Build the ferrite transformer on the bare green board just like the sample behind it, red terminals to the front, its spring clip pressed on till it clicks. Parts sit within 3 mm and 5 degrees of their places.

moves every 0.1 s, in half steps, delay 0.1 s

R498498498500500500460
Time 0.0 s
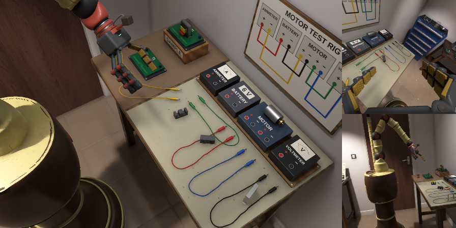C555 R479673402562562452467465412132e386550389

R504508503502504498460
R510524510506512499460
R518544522509520498500
R526560534511526496500
R532574543513530496460
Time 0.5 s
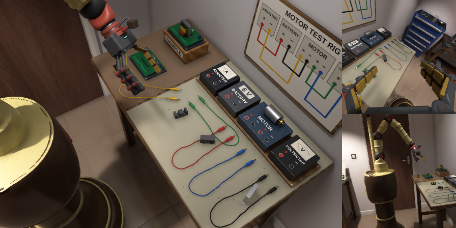C555 R483681407556564447455470416119e396556399

R535582550513530496460
R536588552513530495464
R538590553514530493500
R538590553514530491500
R539590551514528491500
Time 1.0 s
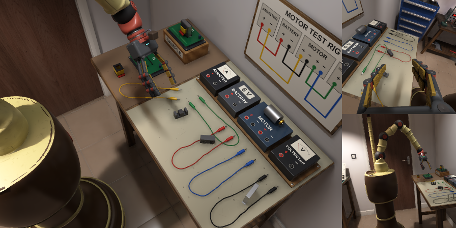C555 R492703420544567440433480428078e413570415

R536590544512528490500
R534586535512530490500
R530576524512530490500
R524564511513530488500
R515548499510526490500
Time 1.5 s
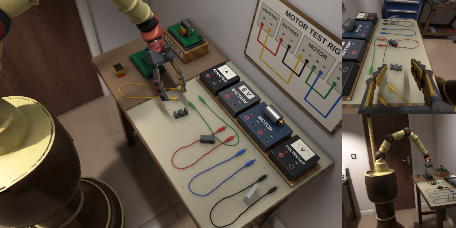C555 R501725430532570436414493449075e429593430

R508530491508522491500
R504514493505514493500
hold
hold
hold
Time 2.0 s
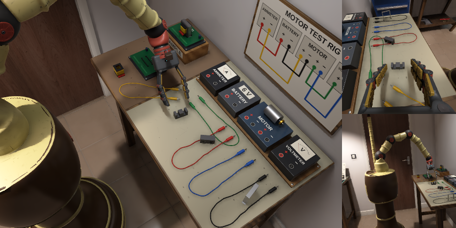C555 R502732430527571435408500462075e434600431

hold
hold
R499496496
R499494494
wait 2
R501500496
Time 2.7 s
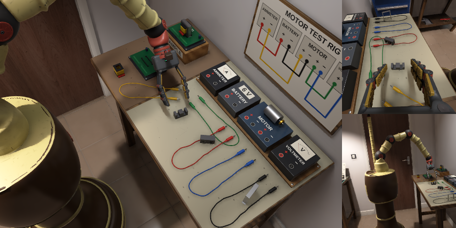C555 R502731429527571435408500461075e434600431

R506508491
R511518486
R512524482502502500500
R511526484
R507526483
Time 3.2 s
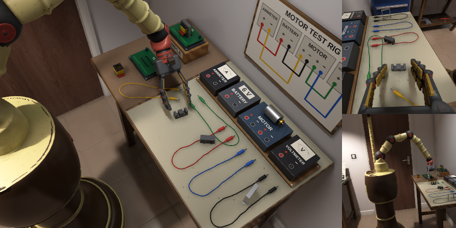C555 R505737426526572435407500462075e437603430

R504526482500500500500
R503520484
R504514491
R501506494
hold
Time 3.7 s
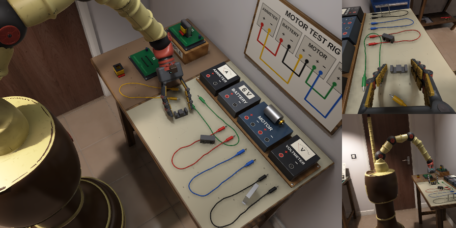C555 R506742424526572435407500462075e439607430

hold
R498498500500500500468
hold
hold
hold
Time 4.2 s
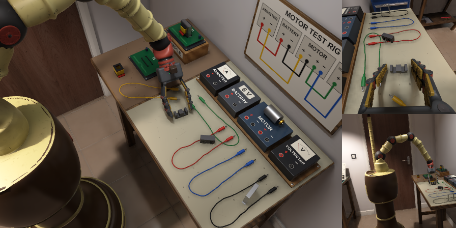C555 R506742424526571435407500462074e439607430

hold
hold
R498496498
hold
hold
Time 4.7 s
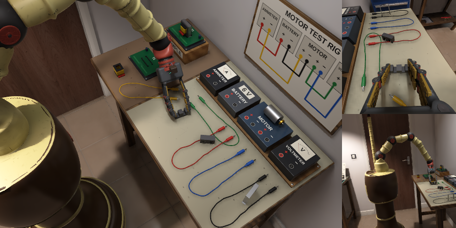C555 R506742424526572435407500462054e439607430

hold
hold
hold
R498480498
R497464504500498500500
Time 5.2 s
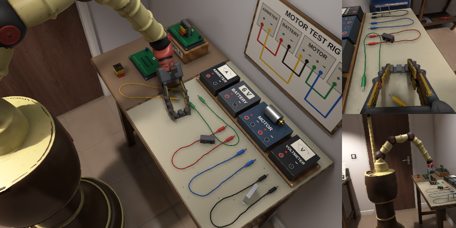C555 R506742424526572435407500462054e439607430

R488446520500486500500
R476440538500472500500
R466444558500458500500
R460456569500448500500
R456466575500444500500
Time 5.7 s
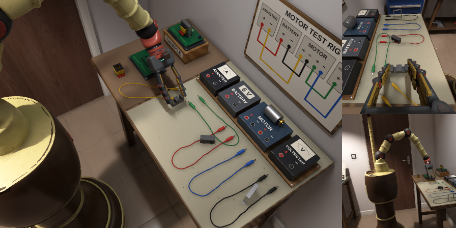C555 R500729435544571446422500437054e426593431

R456472575500444502500
R456478577500442502500
R456482577500442500500
R456486577502442500500
R454488578502442502500
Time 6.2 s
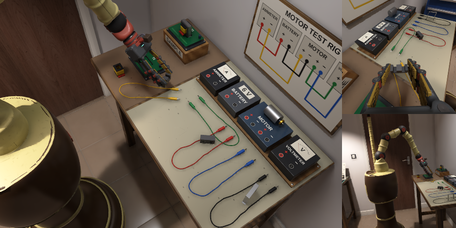C555 R488724456566571474464499407054e411584431

R454492578502442502500
R454494578502442500500
R456498577502442500500
R454500576500442500500
R454506576502442500500
